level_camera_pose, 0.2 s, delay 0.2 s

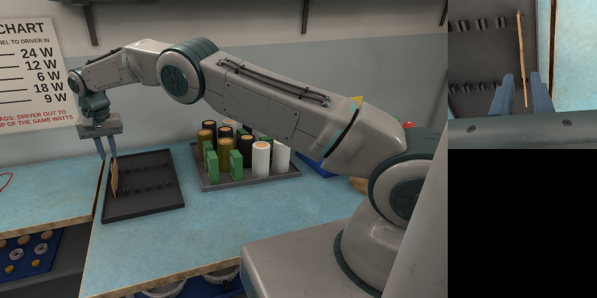R -354 364 699, -2 100 10, -96 1 -30, 20. Base. Camera 486, -1 45 89, 100 3 0
R412591425498600510404501470020 B500500500

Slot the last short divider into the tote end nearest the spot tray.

R412597425
